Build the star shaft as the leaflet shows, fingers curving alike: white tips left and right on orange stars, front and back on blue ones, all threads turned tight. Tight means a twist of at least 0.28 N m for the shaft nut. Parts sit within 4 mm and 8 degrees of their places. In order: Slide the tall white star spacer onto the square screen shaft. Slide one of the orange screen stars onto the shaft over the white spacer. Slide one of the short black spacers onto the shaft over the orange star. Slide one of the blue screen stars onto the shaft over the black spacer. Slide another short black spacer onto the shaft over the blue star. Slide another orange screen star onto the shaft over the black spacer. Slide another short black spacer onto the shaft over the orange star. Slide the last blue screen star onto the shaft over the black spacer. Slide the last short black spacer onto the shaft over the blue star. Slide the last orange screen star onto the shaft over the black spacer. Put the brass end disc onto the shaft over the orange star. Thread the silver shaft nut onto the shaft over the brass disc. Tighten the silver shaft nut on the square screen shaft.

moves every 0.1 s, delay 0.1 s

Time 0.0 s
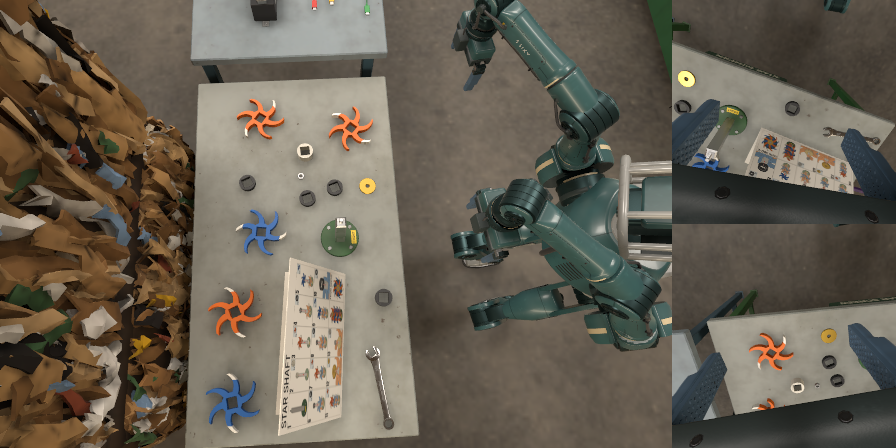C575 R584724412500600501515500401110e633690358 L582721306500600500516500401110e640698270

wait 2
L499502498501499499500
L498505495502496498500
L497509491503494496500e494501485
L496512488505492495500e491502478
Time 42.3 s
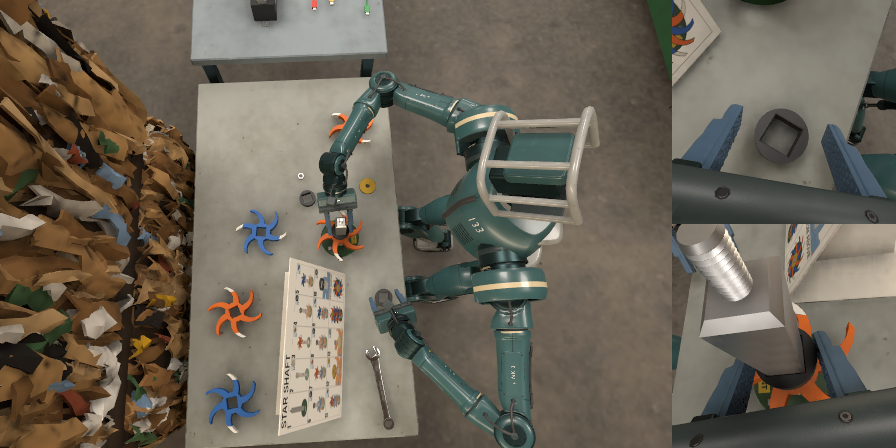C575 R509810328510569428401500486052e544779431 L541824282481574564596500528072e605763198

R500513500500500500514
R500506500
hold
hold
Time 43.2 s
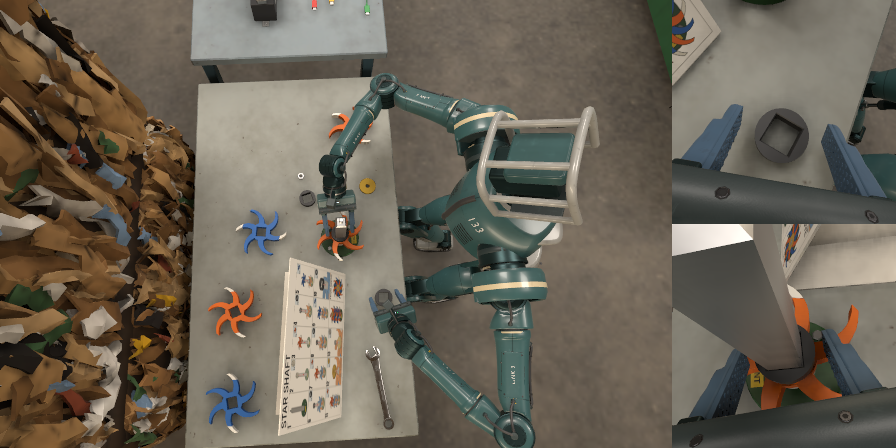C575 R509814331509569428401500487066e545781432 L541824282481574564596500528072e605763198

R478476529500506500500
R463486523500509500500
R451499513501512500470
R446508505501514500500e488496484
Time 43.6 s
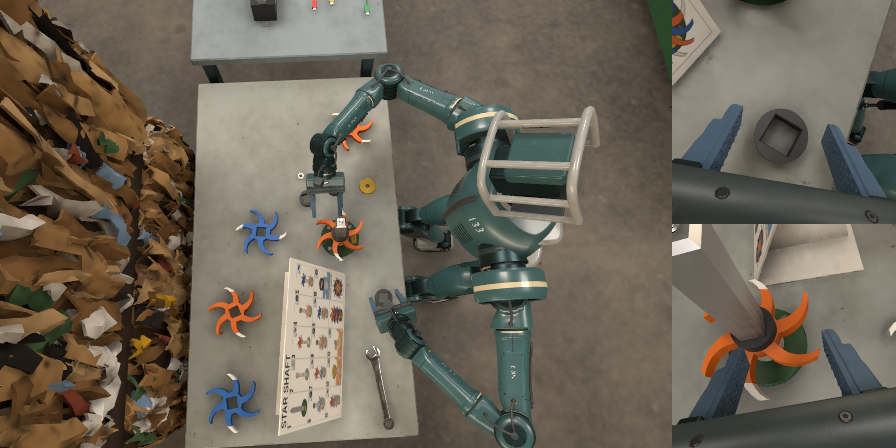C575 R497806341501569428400499498066e547777436 L541824282481574564596500528072e605763198

R446512502501515500500
R447517500501515500500
R448520500501514501500
R452521500501513501500
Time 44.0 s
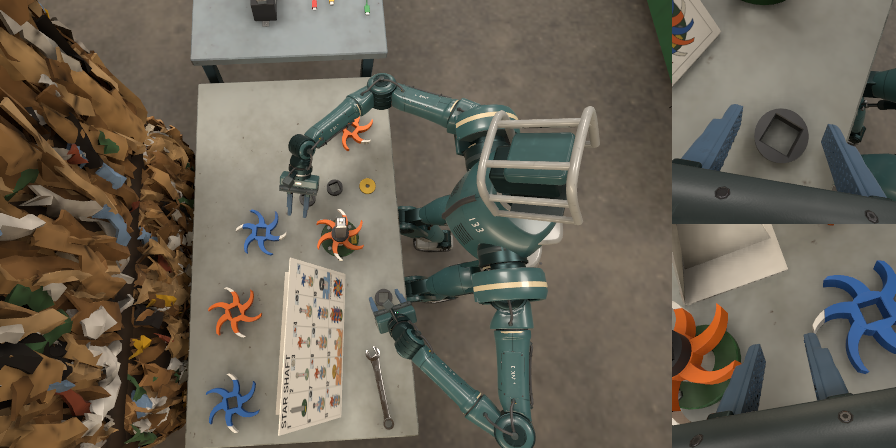C575 R473812343486570430402500519036e542777428 L541824282481574564596500528072e605763198

R459520501501511500500
R469517501501508500500
R479514502501505501500
R489508501
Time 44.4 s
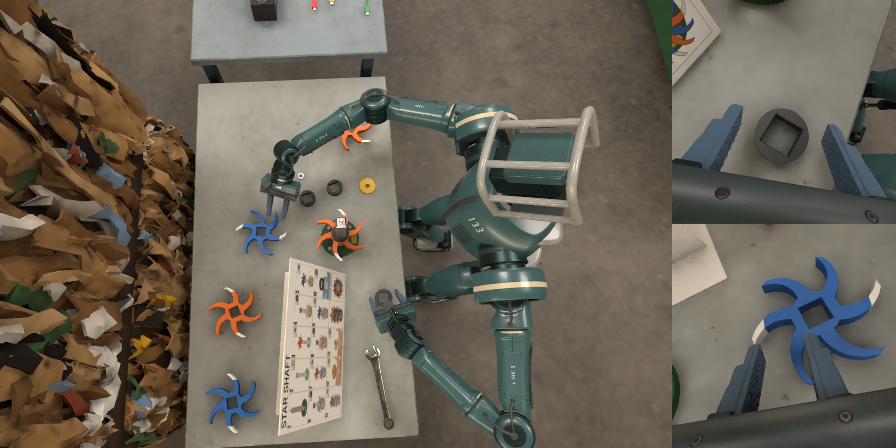C575 R457820344477571434405499532036e536779416 L541824282481574564596500528072e605763198

hold
R499500500500501500500
hold
hold
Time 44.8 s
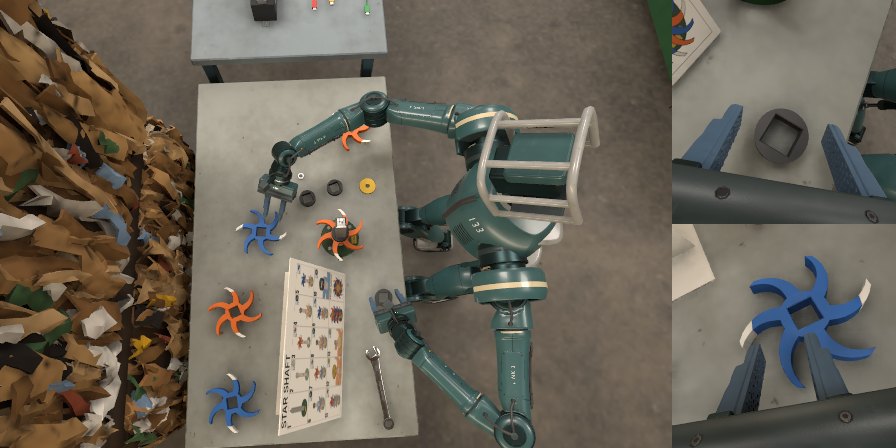C575 R456820344476571434406499534036e536779415 L541824282481574564596500528072e605763198

R501509499
R502518499
R502523499
R500522500
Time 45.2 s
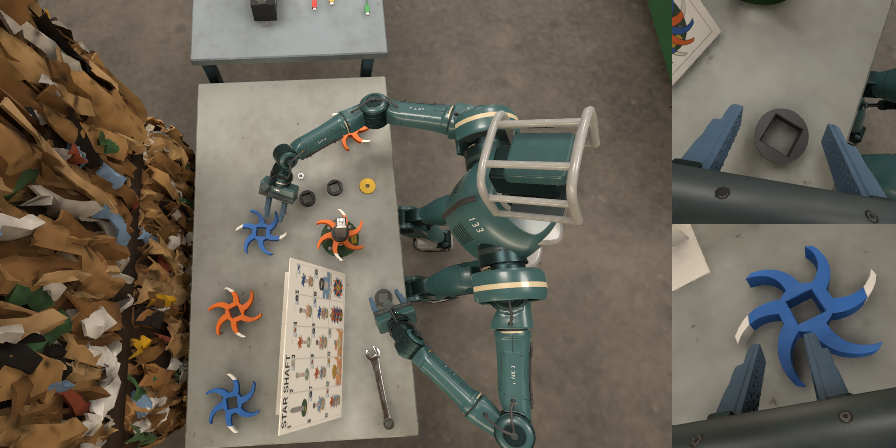C575 R456825344476571434406499534036e536781415 L541824282481574564596500528072e605763198

R500518500
R500511500
R500505500
hold
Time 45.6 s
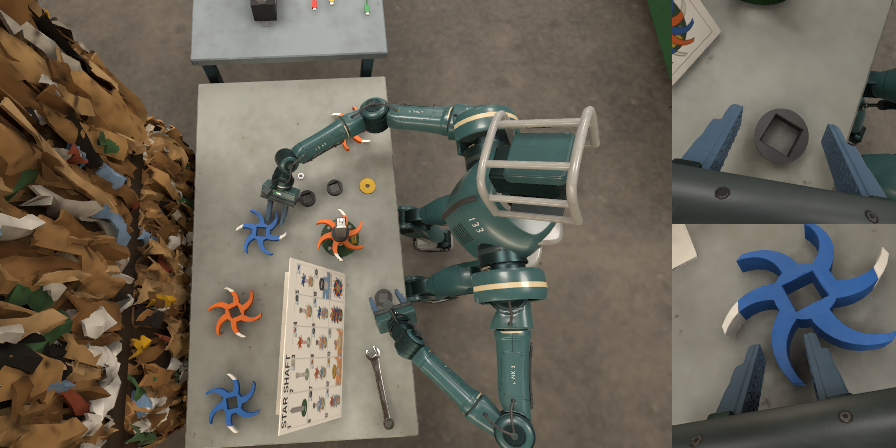C575 R456832344476571434406499533036e537785413 L541824282481574564596500528072e605763198

hold
R500499500500500500464
hold
hold
hold
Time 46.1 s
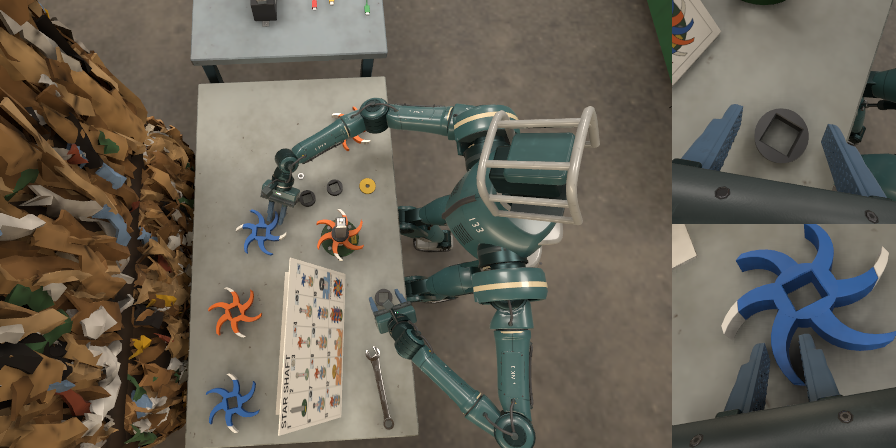C575 R456832344476571434406499533023e537784413 L541824282481574564596500528072e605763198

hold
hold
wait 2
R500488500
R500474500
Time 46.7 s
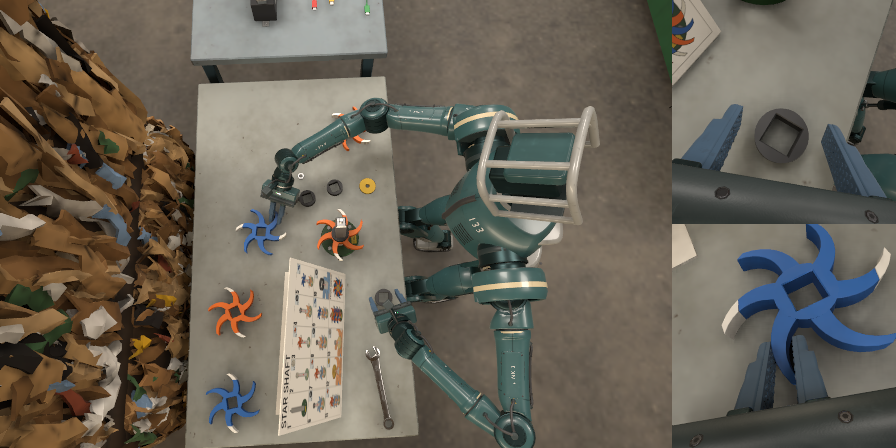C575 R456832344476571434406499533017e537784413 L541824282481574564596500528072e605763198

R500458500500499500500
R501449501500498500500
R503445500
R504446501499499501500
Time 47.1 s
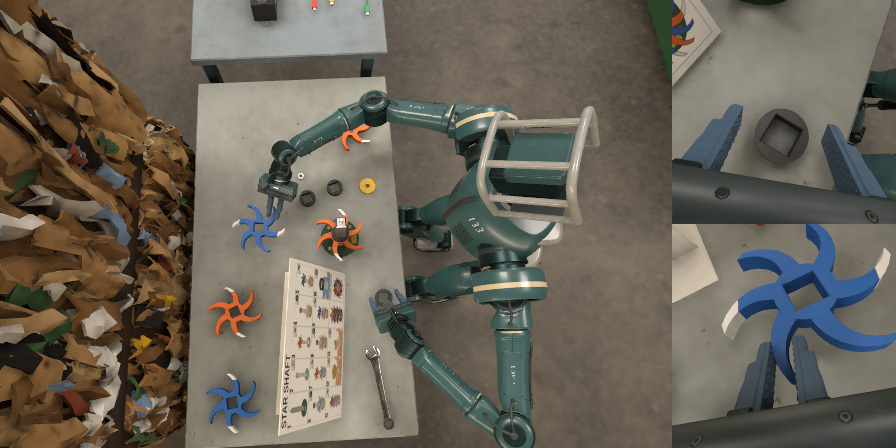C575 R456813344477572434405499532017e535774416 L541824282481574564596500528072e605763198

R506446501499498501500
R509447500500498500500
R514448500500498500500
R520451501500498500500
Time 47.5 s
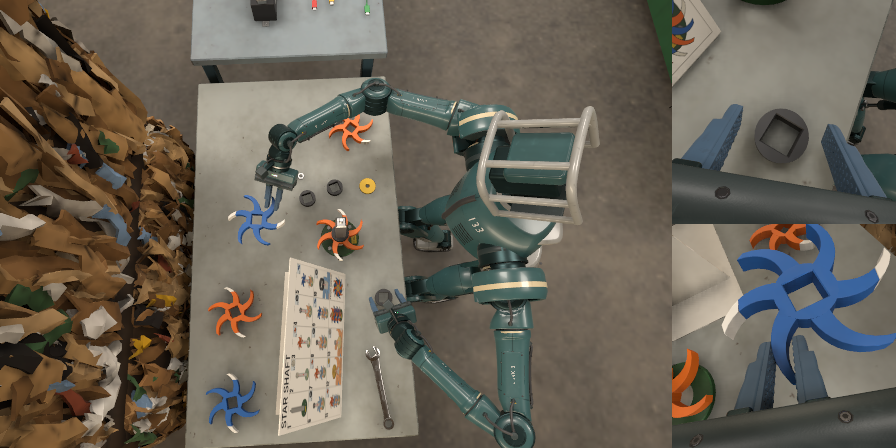C575 R459793344478572434405499531017e535766419 L541824282481574564596500528072e605763198

R528455501499498500500
R535462501499497500500
R543472502500497500500
R549481502e516491529
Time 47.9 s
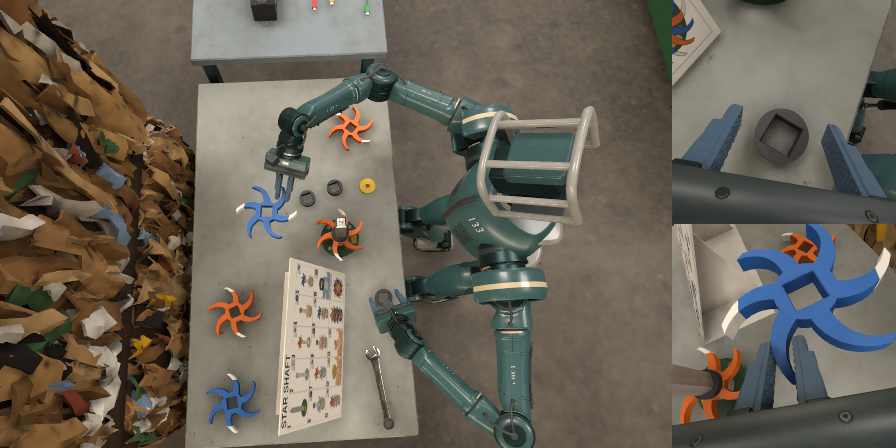C575 R471774345480571433404499528017e538758425 L541824282481574564596500528072e605763198

R552490501500498499500e517495528
R554498501499497499500e518501527
R554505502e519504526
R553506502500498500500e519503524
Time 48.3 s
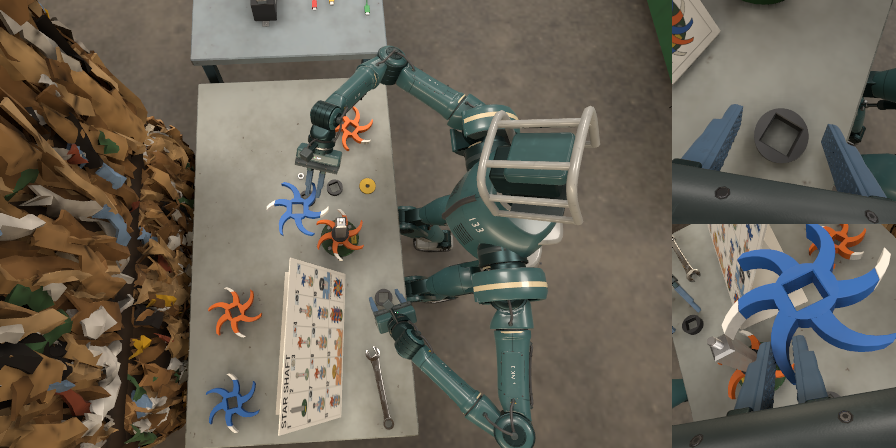C575 R493769345482572433403499525017e546756437 L541824282481574564596500528072e605763198

R549508501500498500500e517501519
R543508500499498499500
R534507501499498499500
R524506501
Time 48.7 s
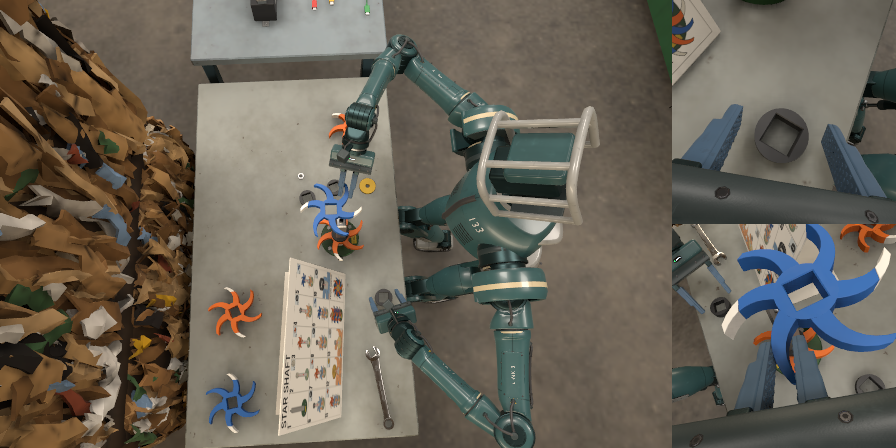C575 R514772345483571432403499523017e554757446 L541824282481574564596500528072e605763198

R512503500
hold
hold
hold
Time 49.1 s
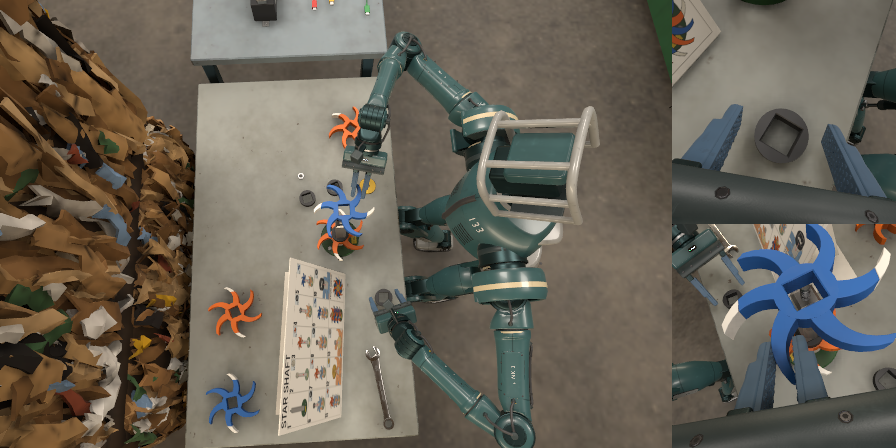C575 R521773345485571432402500522017e556758448 L541824282481574564596500528072e605763198

hold
R498501494
R497503489
R497506488
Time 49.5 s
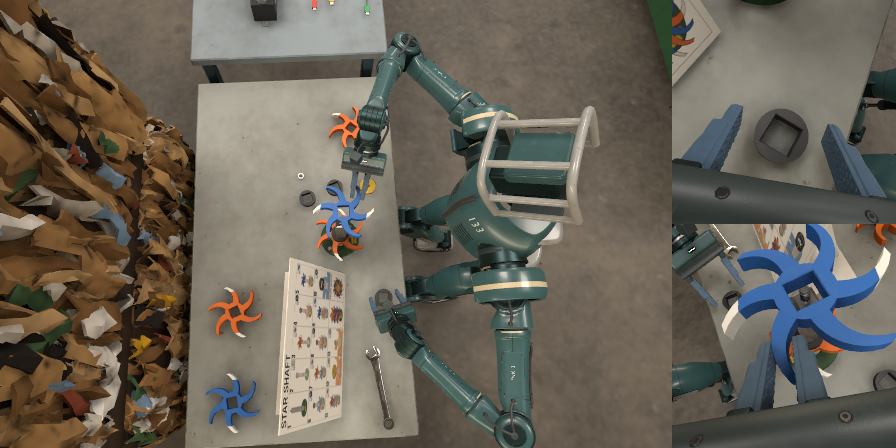C575 R520774342485571432402500522017e554758447 L541824282481574564596500528072e605763198

R497509490
R498513494
R499514497
R500513499
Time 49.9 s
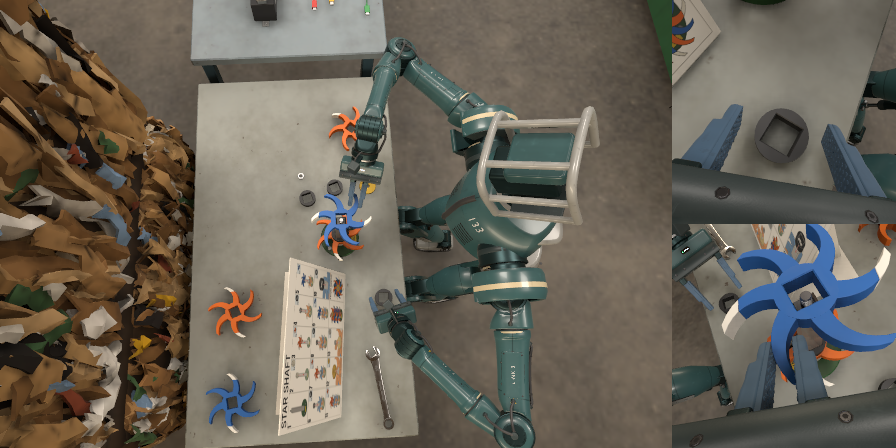C575 R519779339485571432402500522017e552760445 L541824282481574564596500528072e605763198

R500513500
R500518500
R500523500
R500530500
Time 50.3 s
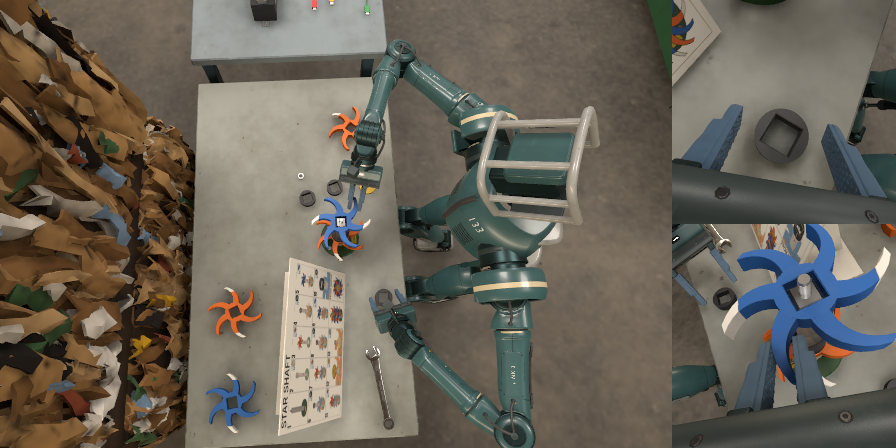C575 R519787339485571432402500522017e553764446 L541824282481574564596500528072e605763198

R500535500
R500538500e504513502 L501502501500500501500
R500537500 L502504502
R500532500 L502511502500499501500
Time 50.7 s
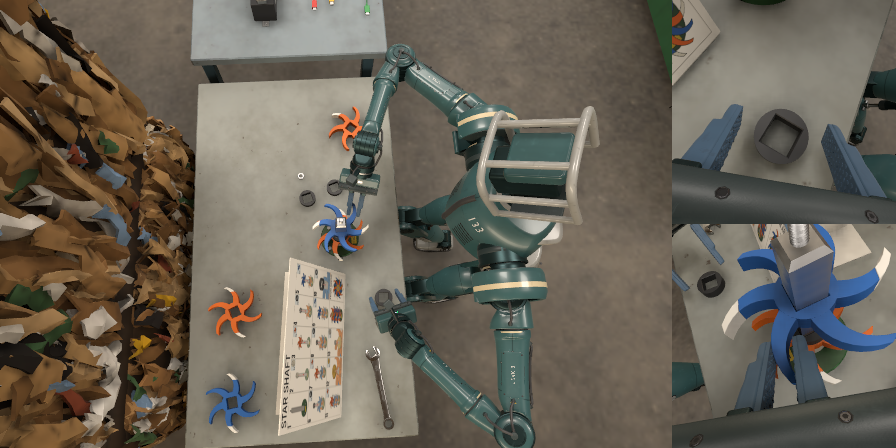C575 R519801339485571431402500521017e555768447 L541825283481574564596501528072e605763198

R500526501 L500516501
R500518500 L500515500
R500511500 L500509500
R500505500 L500504500
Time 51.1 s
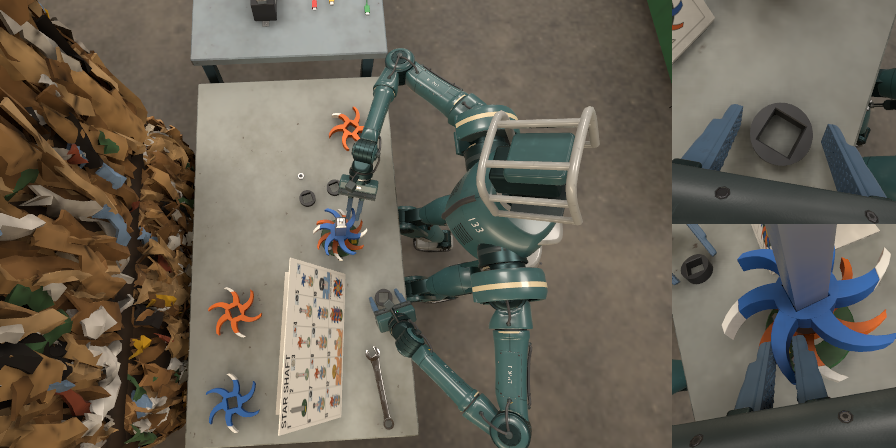C575 R519812339485571431402500521017e556774447 L541831283480574564596501529072e603765198

hold
hold
R500500500500500500514 L500500500500500500460
L500500500500500500460
L500500500500500500460
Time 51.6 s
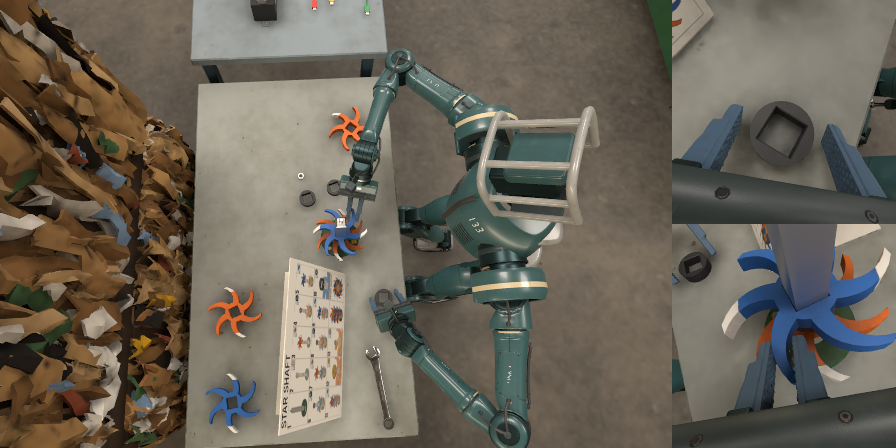C575 R519812339485571431402500521025e556774447 L541831283480574564596501529066e603765198

L500500500500500500460
L500500500500500500460
L500500500500500500490
L500500500500500500490
L500500500500500500490
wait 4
R502492508 L499488501
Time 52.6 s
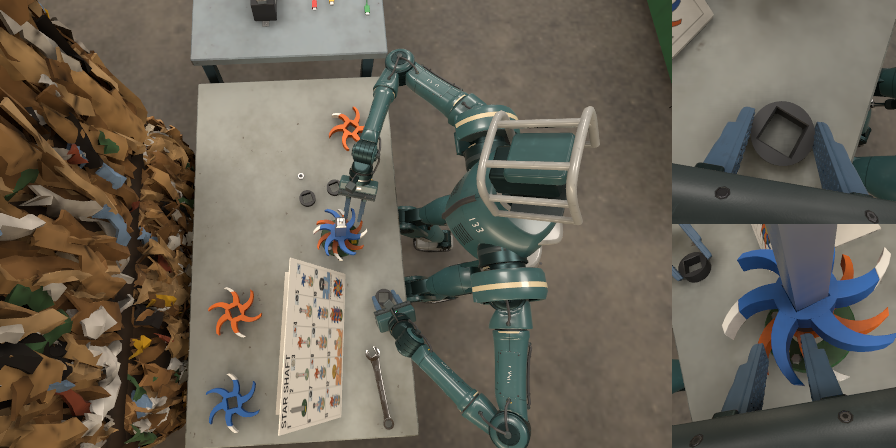C575 R519812339485571431402500521031e556774447 L541831283480574564596501529052e603765198

R503484518 L497474503
R504481530501499500500 L494461508
R504483539502498500500 L490455513500499500500
R504490545502497499500 L487453518
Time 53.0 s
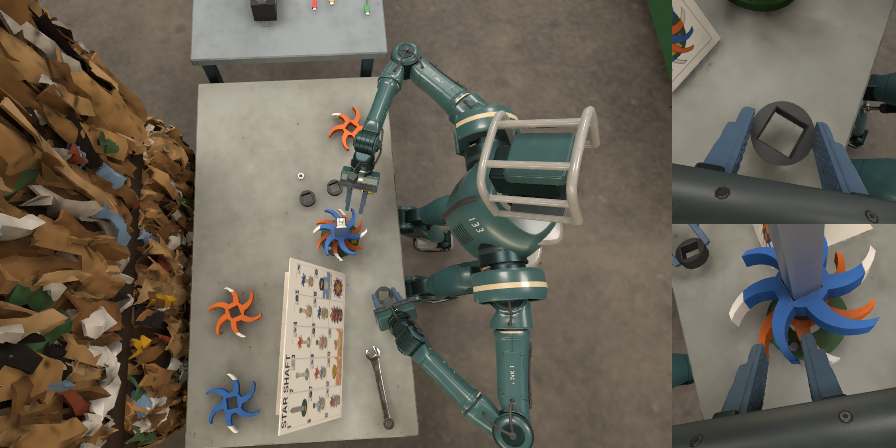C575 R520807347485572432402500521031e561771452 L540821285479574564596501529052e604763198

R504498548502496499505 L485454521500499499500
R503503550502496500500 L483455523501498500500e467496504
R502504550502495500500 L481457524501498500500e461490508
R502505549503495499500 L479459526500498500500e457491511
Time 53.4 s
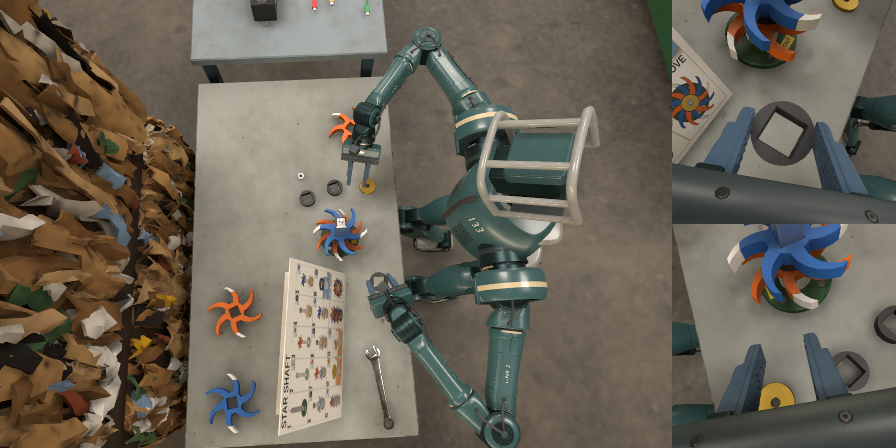C575 R522804367489574433401499516036e577767461 L534801293478574564595501531052e593763200

R502507549503495499500 L478462529500498500500e454491516
R502509550503495500500 L477464531
R502509550503495500500 L475466532501498500500
R502510549504495500500 L473471535
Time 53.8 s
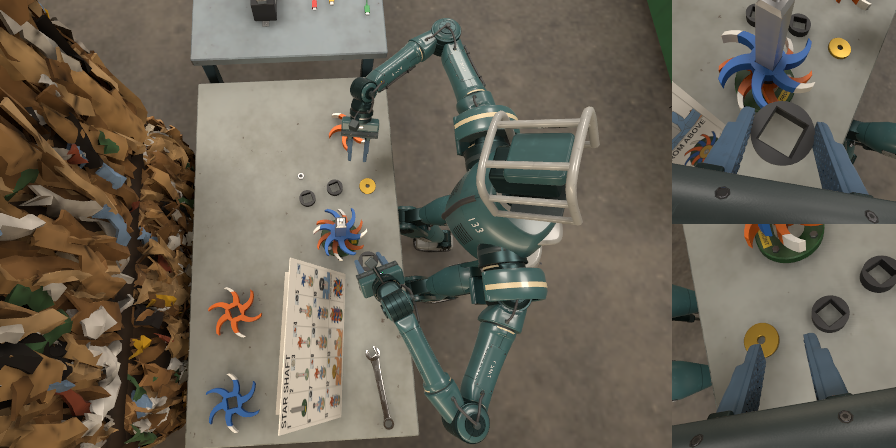C575 R524807389494576436400500509036e590764466 L525784306477574563594501534052e574758207

R502510549504494500500 L472476537500498501500
R502511548503494500500 L473483535500498501500
R502512548503495500500 L475489532
R503514548503496500500 L480496526500499500500
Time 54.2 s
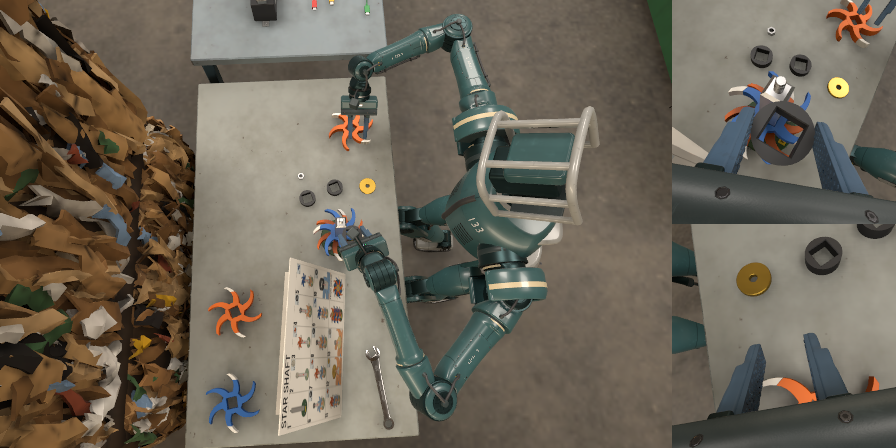C575 R525812410499579439400500500036e597762467 L514773322475574562593501536052e556753220

R502514548503496500500 L486500519
R502514544503496500500 L492500509
R502512538502497500500 L497500502
R502510529502498500500
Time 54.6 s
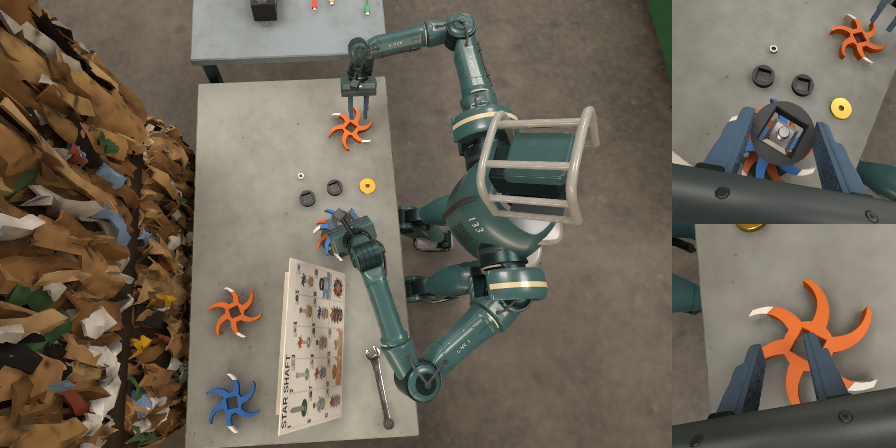C575 R527818431503581442400500494036e599762467 L508772330475574562593500537052e548751229

R501508521502498500500
R500505511
R500502504
hold
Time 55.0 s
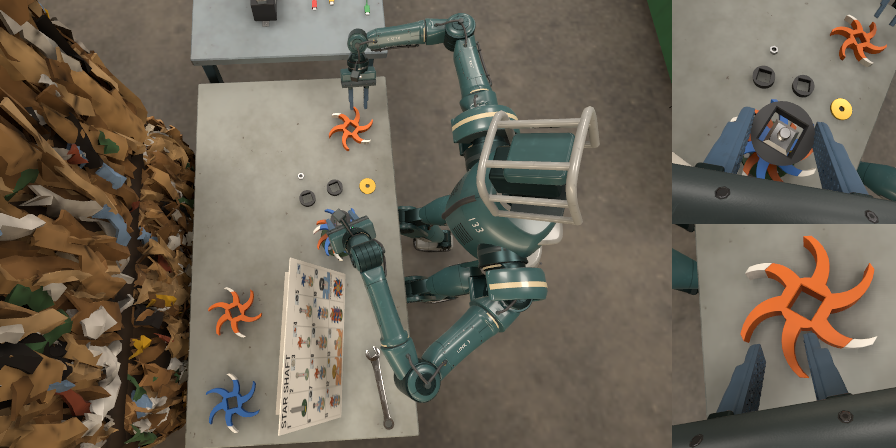C575 R528821440505583444400500491036e599762467 L508772330475574562593501537052e549751229

hold
L501502501
L501504503
L501507503e500499500
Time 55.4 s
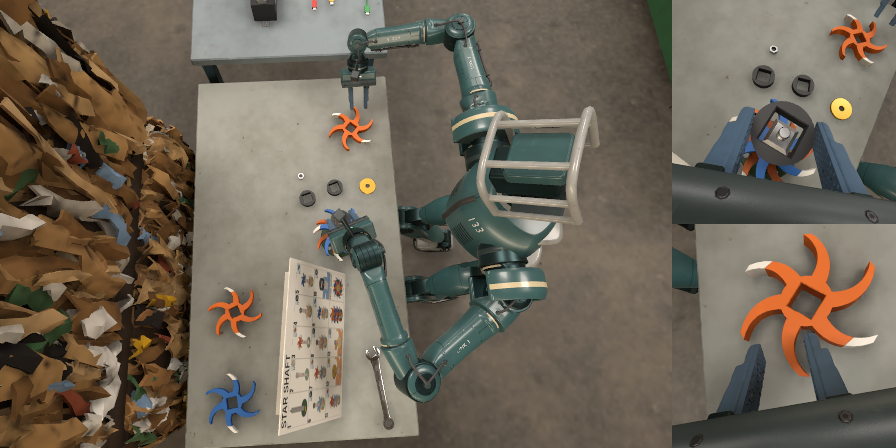C575 R528821440505583444400500491036e599762467 L508773331475574562593501537052e548752229

L501510503
L501512501
L501514501
L500514500
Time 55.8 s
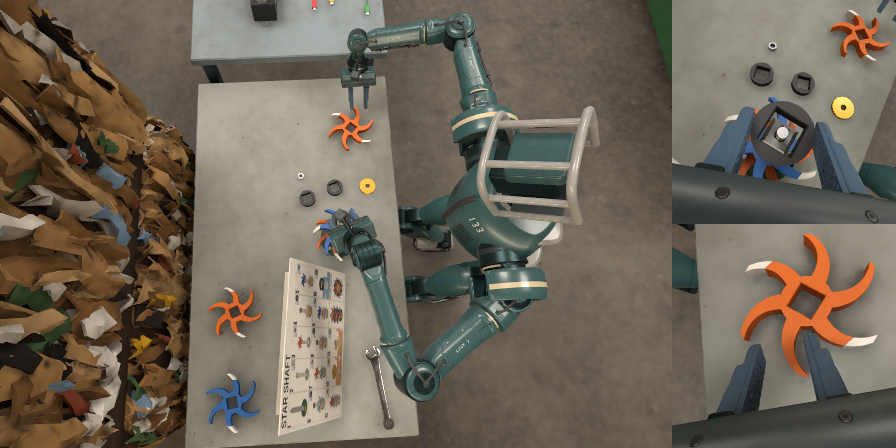C575 R528821440505583444400500492036e599762467 L508777331475574562593501537052e548752229

L500514500
L500516500
L500519500
L500525500
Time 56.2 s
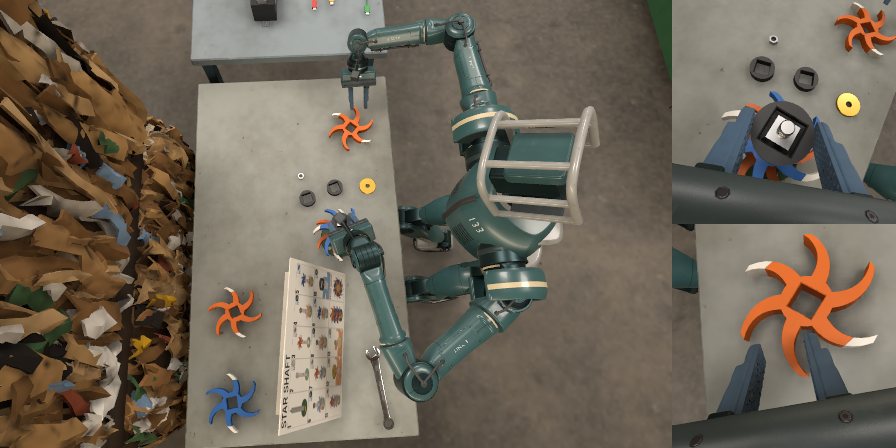C575 R528821440505583444400500492036e599762467 L508785332475574562593500537052e549757228

R500501499 L500530500
R499509498499500500500 L500532500
R497518497 L500531500
R498523498 L500527500
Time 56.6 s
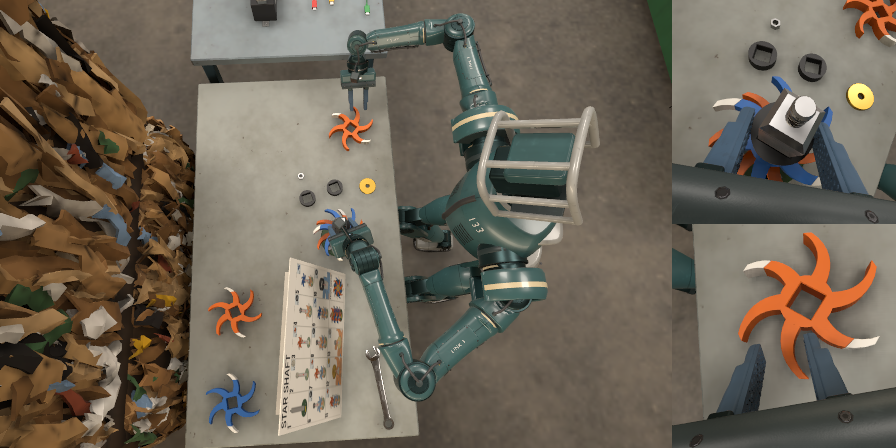C575 R527824440505582443400500491036e599762467 L508797332475574562593501537052e549761227

R499522499 L500522500
R500517500 L500515500e501505499
R500510500 L500510500e501501498
R501505500
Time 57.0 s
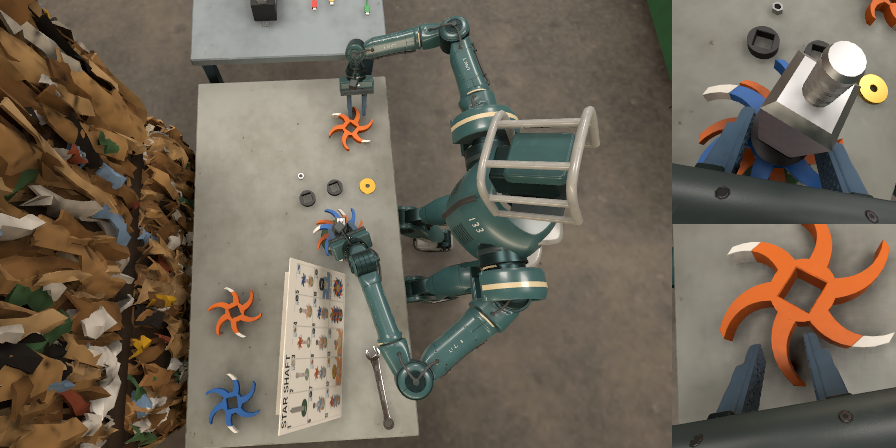C575 R527832439505582443400500491036e596765467 L508806332475574562593500537052e549766227

hold
L500501500500500500500
R499500500500500500464 L500501500500500500514
hold
hold
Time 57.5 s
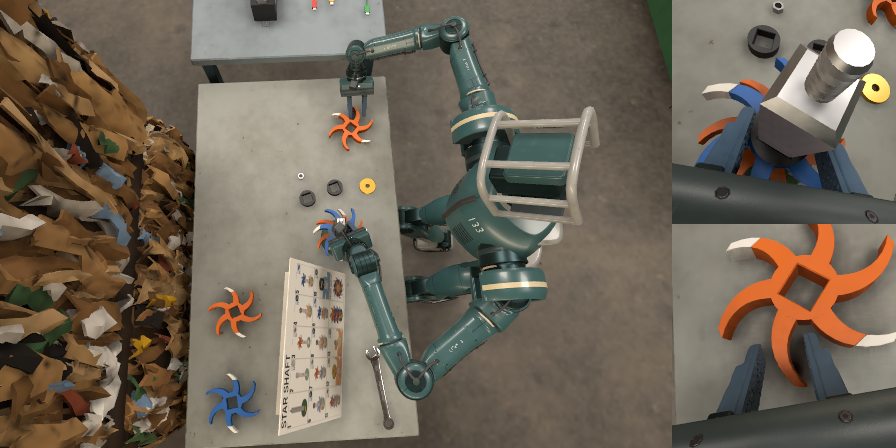C575 R527833439505582443400500491032e596765467 L508806332474574562593501537056e549766227

hold
hold
hold
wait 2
R500488500 L503491492
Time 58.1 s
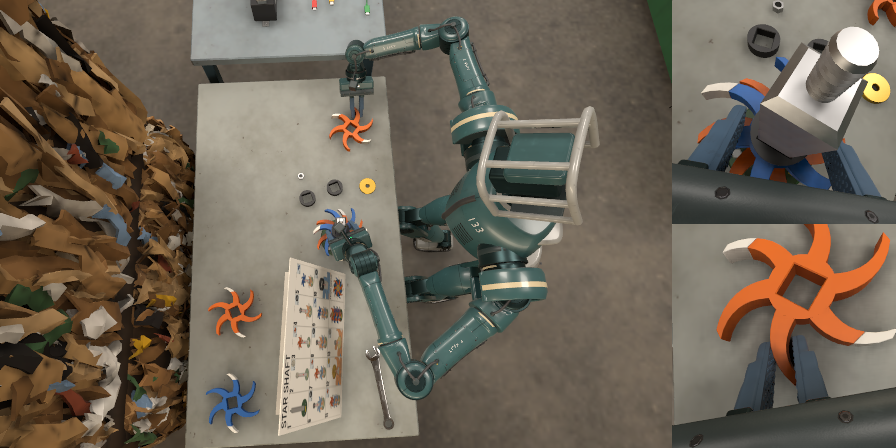C575 R527833439505582443400500491017e596765467 L508806332475574562593501537066e549766227

R500475499 L506481483
R501462496500503500500 L507476470
R502454493500506500500 L506475460
R503451488499507500500 L503476454501497500500
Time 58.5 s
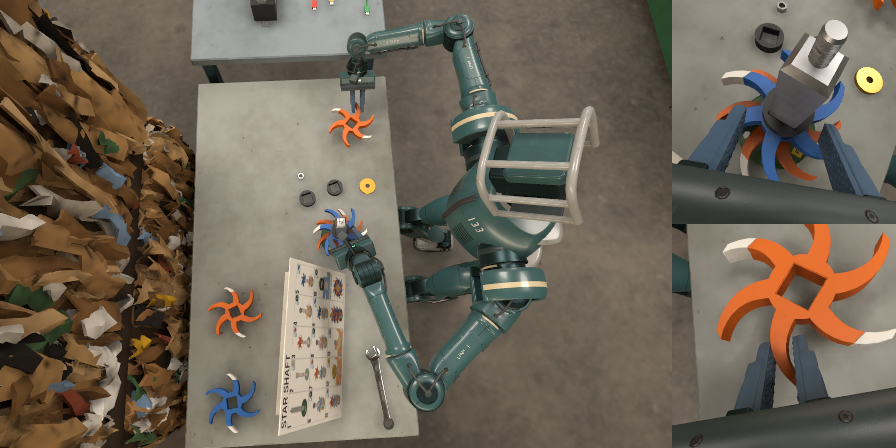C575 R527818438502583444400500496017e600761467 L510797319474574562593501537066e558762218

R503453483499508500500 L500477453501493500500
R502456478499509500500 L497476452500491500500
R503458473499510500500 L495474453500489500500
R502461468499510500500 L494473453501487501500e532490485
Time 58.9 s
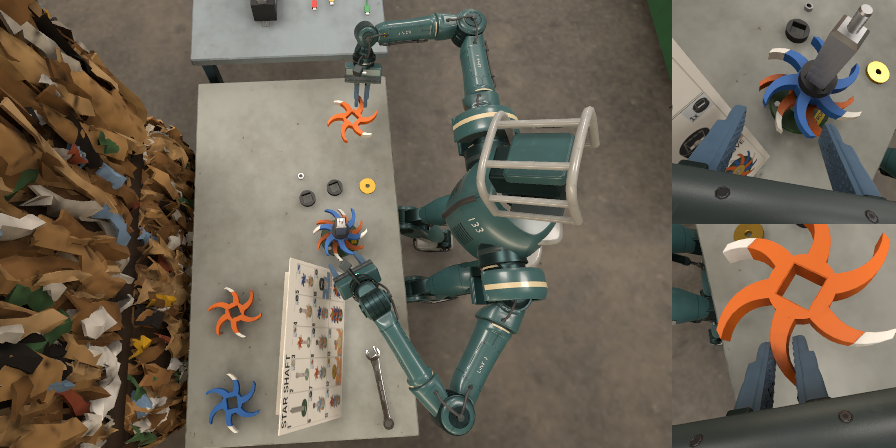C575 R528801430496583444400500508017e605759468 L509788302468573560588501547066e569760209

R502464465499510500500e501500500 L493472453501486501500e529490486
R501468462499511500500e496504500 L492472454500486500500e525493489
R501472460500511500500 L491472455501486500500e521496493
R501475457500511500500 L490471454501486501500e520495494
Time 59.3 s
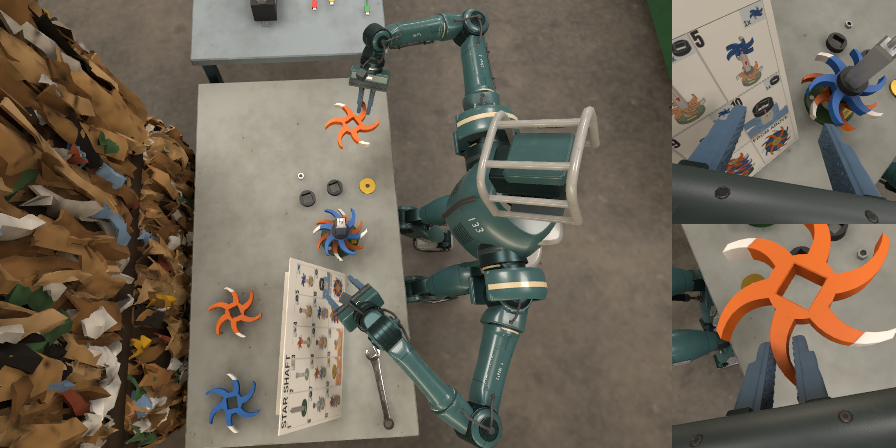C575 R528786414486583445403500524017e606758468 L506775281455572553577501564066e582757203

R501478455499511500500 L490472454500485501500
R500482454499511500500 L489473454500485501500
R500485454499511500500 L488473453500486501500
R500487453499511500500 L488476452500487501500
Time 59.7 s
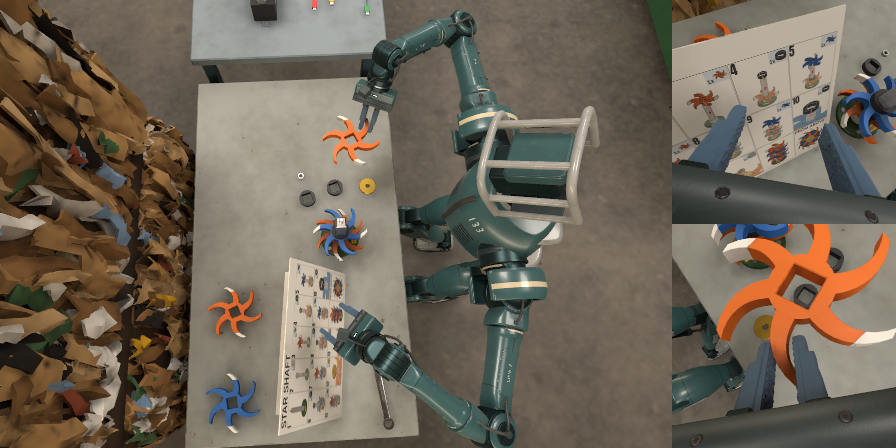C575 R528777392476583449409499542017e593759466 L500761259443571541559501581066e590755201

R500489452499511500500 L488480451501487501500
R500492451499510500500e456495484 L489487453501488500500
R500494451499510500500e454490479 L491493457500490500500
R499495452500510500500 L494499467499493501500
